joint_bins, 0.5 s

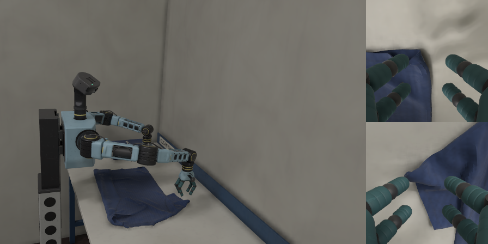R joints 89 34 -105 63 -84 76 28, 588 -252 880, 0 -1 -100, -100 -1 0, 36, tips 18 -26 131, 19 26 131, -19 26 131, -19 -26 131. L joints 74 49 -85 88 -100 82 37, 518 259 862, 0 0 -100, 100 -4 0, 38, tips 19 27 131, 19 -27 131, -19 -27 131, -19 26 131. Torso joints 693. Base. Camera -143 -1716 1750, 41 87 -27, 91 -40 9

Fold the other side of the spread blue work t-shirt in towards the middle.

120 112 129 119 125 123 95 85 128 128 128 128 128 128 128 128 128 128 128 128 124 121 126 127 124 124 135 87 128 128 128 128 128 128 128 128 128 128 128 128 128 128 128 128
